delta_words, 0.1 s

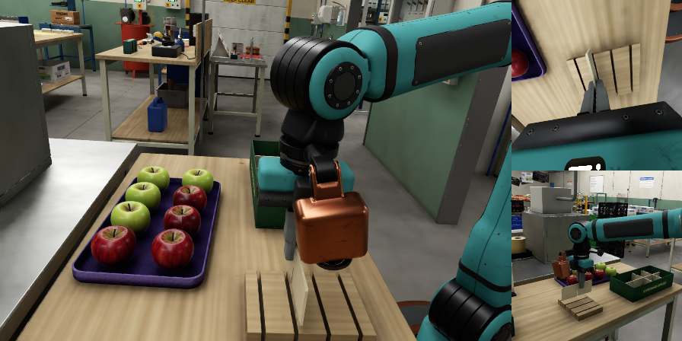R 74 286 423, 0 100 0, 100 0 5, 2. Camera 1238, 3 39 92, 100 -8 0

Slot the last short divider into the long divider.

R right 2 up 47 away 10 cw 4 close 2
